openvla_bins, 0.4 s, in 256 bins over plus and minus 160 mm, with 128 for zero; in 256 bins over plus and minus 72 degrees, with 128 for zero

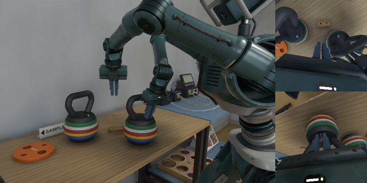R 46 104 878, -25 87 43, -75 11 -66, 12. L -102 3 882, -3 87 48, 100 3 0, 7. Base. Camera 412, 3 -98 -20

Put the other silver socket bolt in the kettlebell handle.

128 131 129 128 128 128 0 128 128 128 128 128 128 19 128 128 128
